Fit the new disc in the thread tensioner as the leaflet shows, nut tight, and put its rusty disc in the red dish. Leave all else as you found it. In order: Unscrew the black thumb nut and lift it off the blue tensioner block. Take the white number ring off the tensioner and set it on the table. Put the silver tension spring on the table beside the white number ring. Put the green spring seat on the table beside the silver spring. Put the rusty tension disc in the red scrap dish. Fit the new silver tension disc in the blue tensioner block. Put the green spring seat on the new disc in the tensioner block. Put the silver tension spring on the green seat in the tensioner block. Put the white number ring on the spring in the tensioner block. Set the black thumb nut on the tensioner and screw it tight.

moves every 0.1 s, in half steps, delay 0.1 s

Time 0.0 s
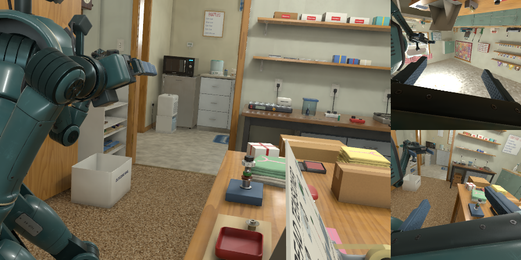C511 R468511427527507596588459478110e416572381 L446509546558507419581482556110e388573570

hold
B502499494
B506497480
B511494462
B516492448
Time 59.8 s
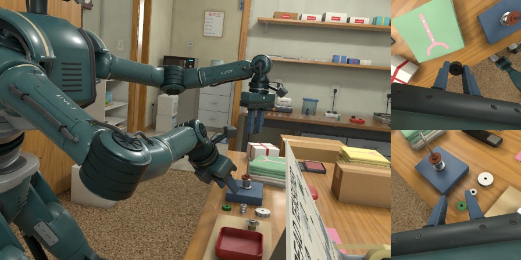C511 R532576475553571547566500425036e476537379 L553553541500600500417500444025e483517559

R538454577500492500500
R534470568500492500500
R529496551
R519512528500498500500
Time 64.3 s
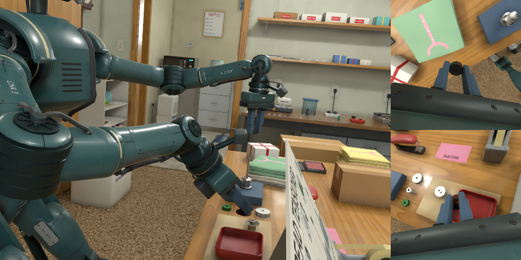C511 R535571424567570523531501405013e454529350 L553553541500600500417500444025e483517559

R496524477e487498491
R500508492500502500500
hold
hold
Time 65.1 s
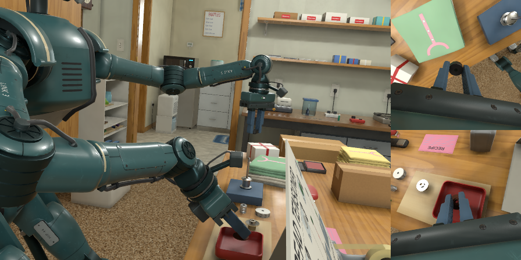C511 R533581416568571518525500403013e450530348 L553553541500600500417500444025e483517559

R500518500
R500514500
R500508500
hold
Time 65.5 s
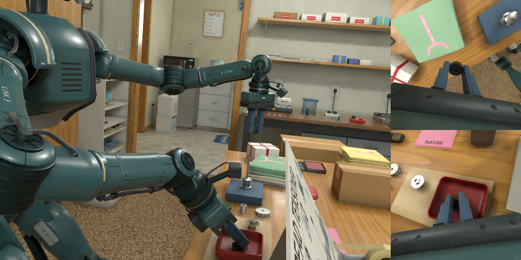C511 R533586416568571518525500403013e450532349 L553553541500600500417500444025e483517559

hold
hold
R500500500500500500523
hold
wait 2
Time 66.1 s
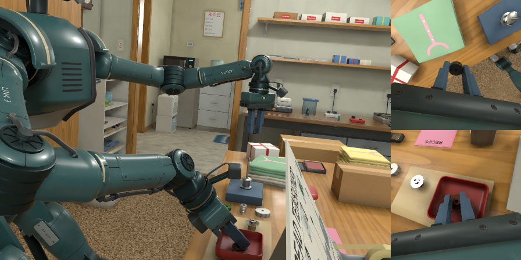C511 R533586416569570518526500403022e450533349 L553553541500600500417500444025e483517559

hold
R500498500
R498494500
R492472498500496500500
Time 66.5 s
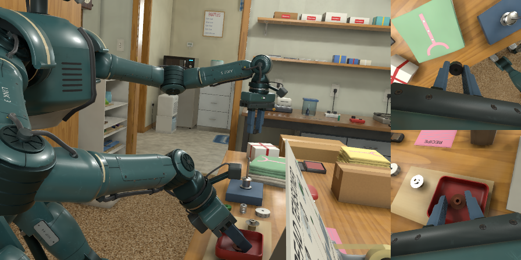C511 R533586416569570518526500403036e450532349 L553553541500600500417500444025e483517559

R489450504500492502500
R494442529500490502500
R503452560500488502500e539488520
R514472584499484504500
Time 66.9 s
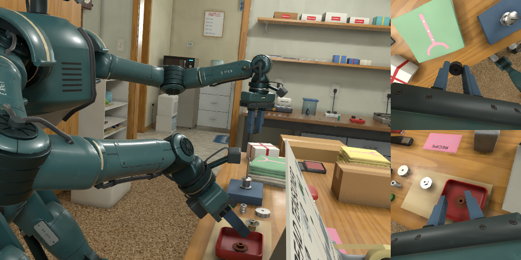C511 R532577419567571521530500405036e450529348 L553552541500600500417500444025e483517559

R521490592497484504500
R522510574500488502500
R519524547500492500500
R512520521
